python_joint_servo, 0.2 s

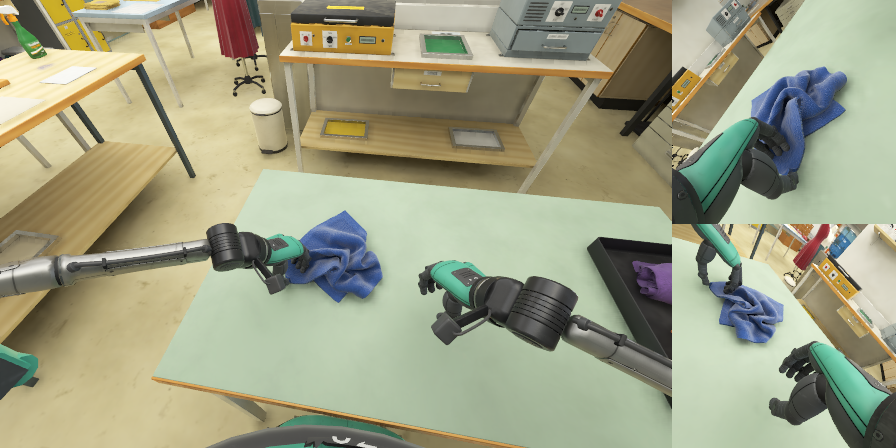R joints 21 63 -52 134 23 -57 45, 364 -132 887, 4 2 -100, 91 42 5, 40, tips 15 20 124, 21 74 125, 4 75 125, -13 75 122, -28 77 109. L joints 49 62 -82 111 39 -35 32, 425 165 816, 0 0 -100, -83 56 0, 34, tips 15 -22 124, 21 -70 125, 4 -71 125, -13 -71 121, -28 -75 109. Torso joints 328. Base. Head 9 46. Camera 100 12 1382, 65 10 -75, 15 -99 -1
right.servo_j([0.372, 1.094, -0.913, 2.331, 0.410, -0.989, 0.783])
right.gripper.move(0.040)
right.move_thumb(0.015, 0.020, 0.124)
right.move_index(0.021, 0.074, 0.125)
right.move_middle(0.004, 0.075, 0.125)
right.move_ring(-0.013, 0.075, 0.122)
right.move_little(-0.028, 0.077, 0.109)
left.servo_j([0.857, 1.075, -1.428, 1.931, 0.686, -0.617, 0.552])
left.gripper.move(0.034)
left.move_thumb(0.015, -0.022, 0.124)
left.move_index(0.021, -0.070, 0.125)
left.move_middle(0.004, -0.071, 0.125)
left.move_ring(-0.013, -0.071, 0.121)
left.move_little(-0.028, -0.075, 0.109)
torso.move(0.328)
base.move(0.000, 0.000, 0.000)
head.move(0.150, 0.801)

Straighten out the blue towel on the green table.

right.servo_j([0.373, 1.093, -0.914, 2.331, 0.411, -0.990, 0.782])
left.servo_j([0.860, 1.063, -1.431, 1.917, 0.694, -0.623, 0.544])
left.gripper.move(0.026)
left.move_thumb(0.015, -0.026, 0.124)
left.move_index(0.021, -0.065, 0.125)
left.move_middle(0.004, -0.067, 0.125)
left.move_ring(-0.013, -0.066, 0.121)
left.move_little(-0.028, -0.070, 0.109)
